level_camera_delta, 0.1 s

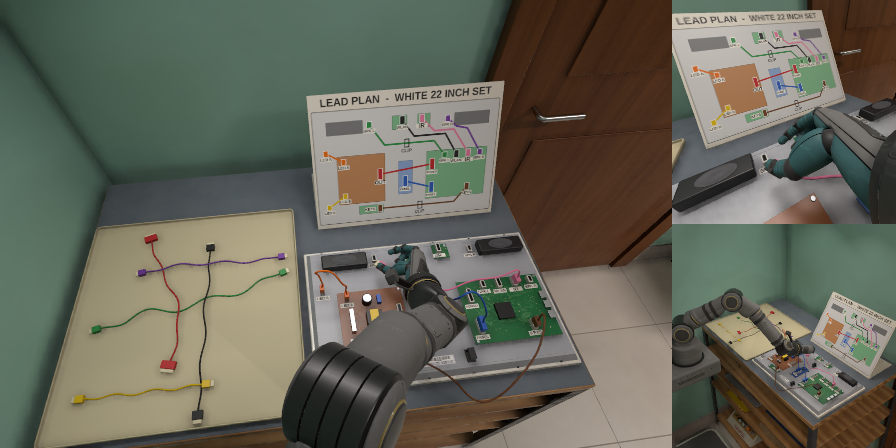R 104 690 414, -61 64 47, 61 0 79, 16, tips 13 20 104, 13 60 106, 5 36 62. Base. Camera 1601, 0 81 59, 100 0 0

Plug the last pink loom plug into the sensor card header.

R500513501500501500499t500499500m500500500 B500500500
